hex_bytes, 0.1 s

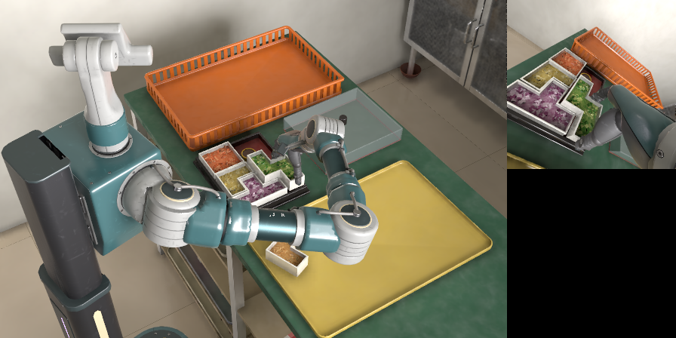R 59 1276 1247, -7 100 -3, -51 -1 86, 85, tips 15 -3 125, 23 97 127, 7 97 126, -10 43 56, -22 42 51. Base. Camera 1338, -2 72 70, 100 2 0

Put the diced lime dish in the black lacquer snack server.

81481180E80B7D981D435800800800800800800800800800800800800800800800800800800
